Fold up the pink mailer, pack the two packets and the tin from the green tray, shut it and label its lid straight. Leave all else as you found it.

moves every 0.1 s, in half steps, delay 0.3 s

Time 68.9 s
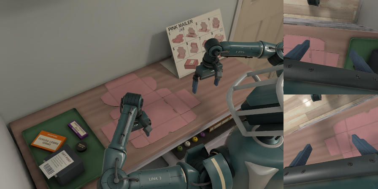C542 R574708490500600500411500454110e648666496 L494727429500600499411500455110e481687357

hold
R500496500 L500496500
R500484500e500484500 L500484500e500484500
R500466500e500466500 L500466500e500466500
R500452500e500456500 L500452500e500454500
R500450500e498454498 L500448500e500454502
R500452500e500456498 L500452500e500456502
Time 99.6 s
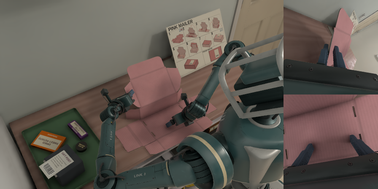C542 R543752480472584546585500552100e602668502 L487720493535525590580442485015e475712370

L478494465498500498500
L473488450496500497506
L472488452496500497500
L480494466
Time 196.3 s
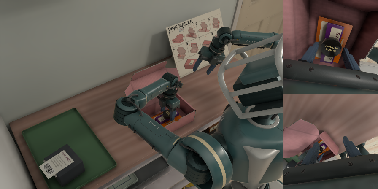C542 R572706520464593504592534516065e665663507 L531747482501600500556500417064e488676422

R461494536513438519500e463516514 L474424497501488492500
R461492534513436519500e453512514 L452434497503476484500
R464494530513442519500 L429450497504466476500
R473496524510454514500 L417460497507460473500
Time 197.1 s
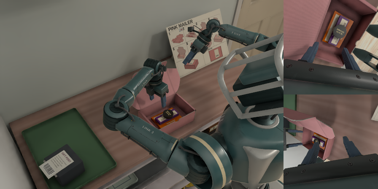C542 R555703534447582477533545583065e650671512 L517724481515599506574493433064e479669408

L407462499507456471500
L406462501505456470500e487502461
L408464501505458472500
L414464501507462475500
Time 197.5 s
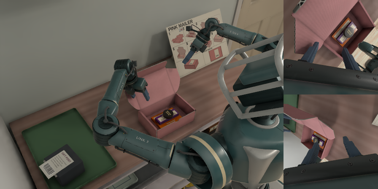C542 R555703534447581476528544585065e649671512 L497716480532593519588478459064e473672395

L435474498506470481500
L460484499502480488500
L482492501501490494500
hold
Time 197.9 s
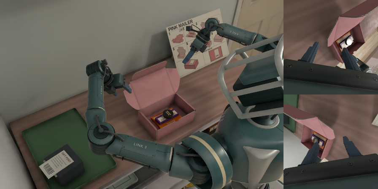C542 R555703534447581476528544585065e649671512 L477708479542584535591461486064e471673388

hold
L500500500
R498502500 L500502502
R490514498 L507514507
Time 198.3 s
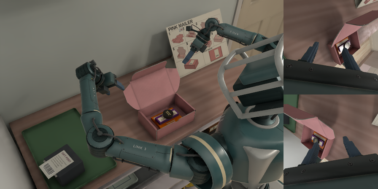C542 R555703534447581476528544585065e649671512 L472706479543581541589455494064e470674386

R481528494498500500500 L516528515498500500500
R473542491 L522542522
R468552488498500500500 L526550527498500500500
R464556485 L529556528
R464554487498500498496 L527554527498498498500
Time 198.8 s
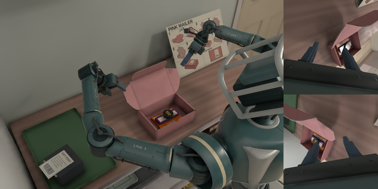C542 R552707534447581475528544585065e647672513 L474709481543581540589455494064e470675388

R470542488 L524542523
R477528490498500500484 L519530516500500500482
R486510487 L519512508
R492496486500500500478 L516498501500500500469
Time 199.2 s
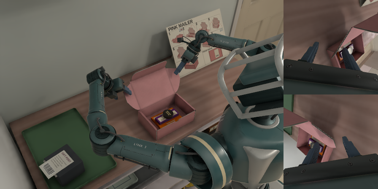C542 R544718531448582474529545585061e642677513 L480721487544581539589454495064e471679392

R495490485 L514492499
R495490485500500500477 L514492499500500500471
R495490485 L514492499
R495492485500500500490 L517490497500500500474
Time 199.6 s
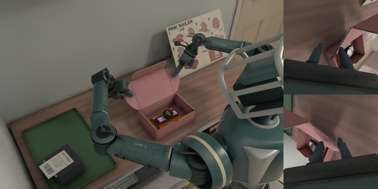C542 R542720528448582474529545584033e639678514 L484723489544581539589454495039e472681394

R495494485500500500492 L516490499
R493496484502500498494 L514492499500498500500
R496500489509510496500 L515494497499490508500
R498502489516520489500 L517496497496482520500
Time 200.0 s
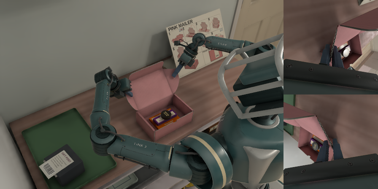C542 R541717525448581473528546584010e639677513 L487721488544581539589455495004e471680393

R499502486523530484500e501450494 L519494495495472528500e499456486
R499502484528538481500 L524496492496464532500
R499502484528542479500 L526496493496460534500
R499504486528544481500 L525498495496458534500
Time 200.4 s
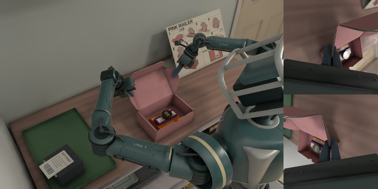C542 R540716522450585485538538584005e641673513 L489720487531585542592462507002e471677390

R498508487528546483500 L523500496498458532500
R500508488530548483500 L523502496498456532500
R500510490528548483500 L523504498500456531500
R499510494525548484500 L522504500501456529500
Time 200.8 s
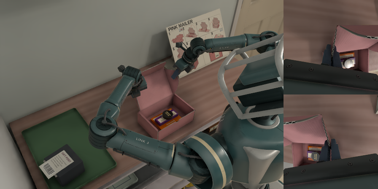C542 R540714517460590517566515574005e638661511 L492718485496591542591486539002e472666390

R501510496520538489500 L514502499500464522500
R504510501515524495503 L510502500499476516500
R511508506505496505500 L504502501499488508500
R517506509497470516506 L502504500499496504500
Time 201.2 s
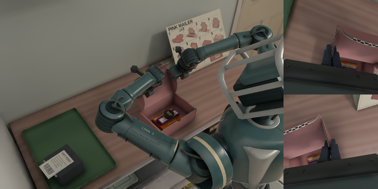C542 R539714514479587544587496550005e624652506 L496717484464587535575504566002e478658400

R524502511494454523500e607524524
R525496507493446525508e621532518
R530492505495448528500e623538508 L500504502
R537490509495452528511
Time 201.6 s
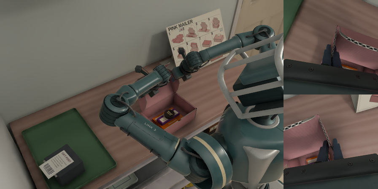C542 R542714515469584544582501557013e627652507 L497717484457585532569508572002e481657405

R549486511497456530500
R556482514496456532513
R545486522495456530500
R525496531494456523500e547560488
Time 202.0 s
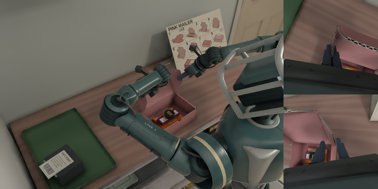C542 R549712517440576523554517583032e653660509 L497717484457585531569508572002e481657405

R505506538493454517513e503572507
R492516543490448512500e465572522
R484518544488448512510
R483516536488456512500
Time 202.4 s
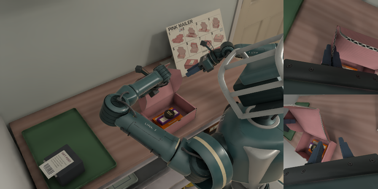C542 R557710522422563498521529593047e672672506 L497717484457585532569508572002e481657405

R489510524492468509500
R496504511
hold
R500500502500500500500
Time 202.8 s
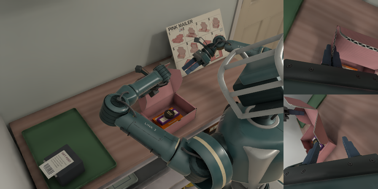C542 R554714530424555466486538591062e662684510 L497717484457585531569508572002e481657405

R500502502
hold
R494502499
R480502498498496500500
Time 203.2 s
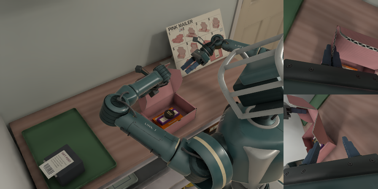C542 R554714531425554462482538591062e658685511 L497717484457585531569508572002e481657405

R462504497496490497500
R448504495494486497500
R443502490492484499500
R451500479494484501500
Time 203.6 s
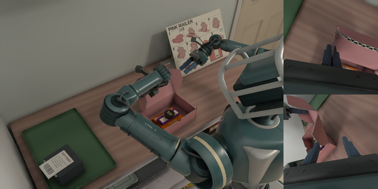C542 R551714531426554460480539590062e656686512 L497717484457585531569508572002e481657405

R459498468495484505496
R464498463495484507500
R464498465495484507490
R463500467495484505500
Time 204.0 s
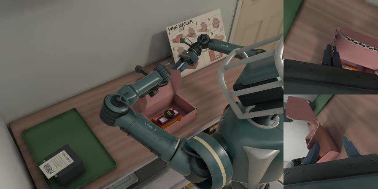C542 R540714527432552449469543585060e641687513 L497717484457585531569508572002e481657405

R464502475495484505484
R469504480495486505500
R478504488497488506478
R485502491497488506500
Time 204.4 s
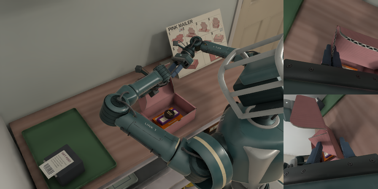C542 R533714520436546438457545578043e633689513 L497717484457585531569508572002e481657405

R487502492497490506476 L498504498502506498510
R489502494497490504500 L494502491509522494506
R491502496498492502500 L489500482515538486510
R492504499500498500500 L486496475520546481500
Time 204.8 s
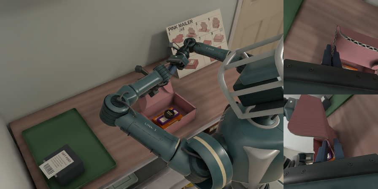C542 R529714517441542431447545572013e623691511 L497717484458585532569507572002e481657405

L485494471522548480514e459532381
L480490466524546482500
L473484460527544485510
L468480451531544485500
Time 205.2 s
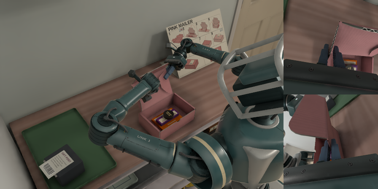C542 R528714516444539427442546568006e618691510 L495717479479584551586491550018e473662389

L466480455531544485512
L464492477523544486500
L461504501517544485514e499540486
L462514519513548484500e491548529
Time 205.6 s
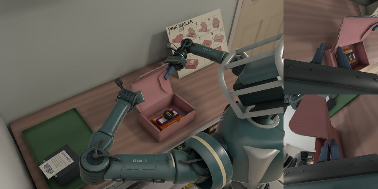C542 R528714516444538427443546568005e618691510 L490714470508572569595474516037e469671362

L462520528509552483509e493548562
L471516527509546485500e493532572
L478510520508534489500e497520560
L488504510505520495500
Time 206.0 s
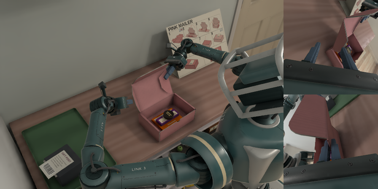C542 R528714516444538427443546568005e618691510 L481715470540561569591463481060e469680357

hold
L500500500
hold
hold
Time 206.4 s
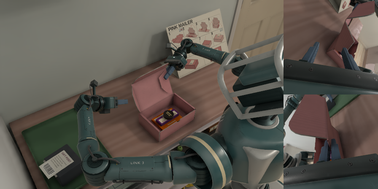C542 R528714516444538427443546568005e618692510 L477717474558554561581458460062e468685369

hold
L512502514498502498500
L523504529499506496500
L536504535499510494500
L543502534501512492500
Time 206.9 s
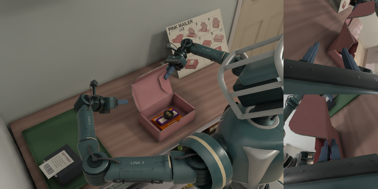C542 R528714516444538427443546568005e618692510 L477717474558554561581458460062e468685369

L547498533503514492500
L547498531505516493488
L545498531505518493500
L539500530505518493477
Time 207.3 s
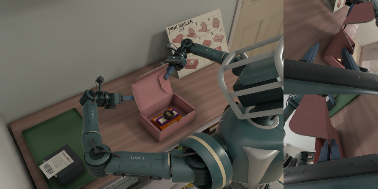C542 R528714516444538427443546568005e618692510 L485718481565551556576454454062e469687377

L532502526505516493500
L524504523505514493477
L517502517505512495500
L510502512505510495474
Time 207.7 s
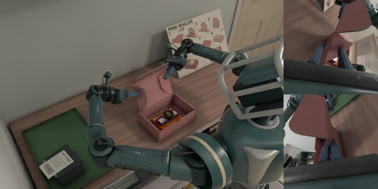C542 R528714516443538427443546568005e618692510 L494717488575545549566452442037e470689387

L509502508505510495500
L509502508503510496500
L507502507500506498500
hold
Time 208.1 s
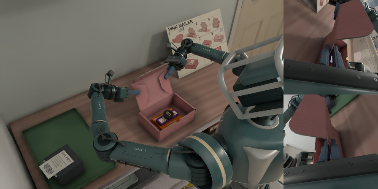C542 R528714516443538427443546568005e618692510 L497718491581540543558452435008e473692395

hold
R503496486515502509500e539490511 L511496494512496510500
R508492477527502517500e573492513 L519492485525498521500
R516492468536504525500e589496514 L524492478533498529500
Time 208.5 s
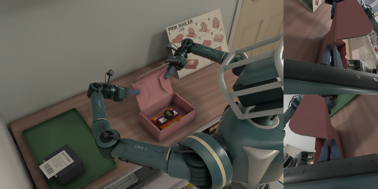C542 R529714517443538427443546568005e618692510 L497718491584537539554452431005e474693398

R518494467540504528500e590502508 L527494476537498531500
R519498465541504530500 L527498474539498532500
R519502465541506530500 L527502474541498532500
R518508467541506530500 L527506476541500532500
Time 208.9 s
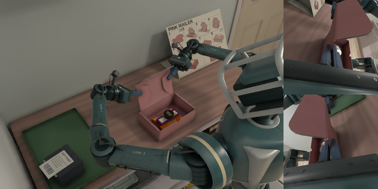C542 R532712513437543435438523575005e630691512 L500716487578541547559475424005e471692390

R518512467541506530500 L526510478541500532500
R520516469541508530500 L526514480541500530500
R520520469541508530500 L526518480541500530500
R518524471541508530500 L524524482542500528500e503510452
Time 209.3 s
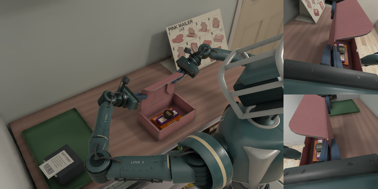C542 R537712506426544449439486578005e648693512 L505715481569543558559513421005e469693376

R516526470541508530500 L522526482542502528500
R515528472539508530500 L521530484542502526500
R513530476537508529500 L519530485540502524500
R510528479534506527500 L517530487539500521500
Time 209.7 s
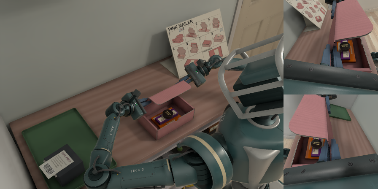C542 R542715499415539465448449569005e662695509 L510718475561538569550550429005e470695364

R509524483529506522513 L514528490533500518500
R508514491514506513500 L511518496519500510500
R508508499503504507515 L506510501
R519502508
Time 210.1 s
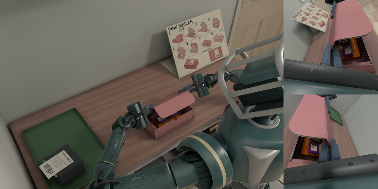C542 R546721495407529477463423551005e671700504 L513723471556529578535577446005e472700356

R534496512
R556490518 L502504502501502496500
R572486519501500496494
R561486501503502482500 L502504500
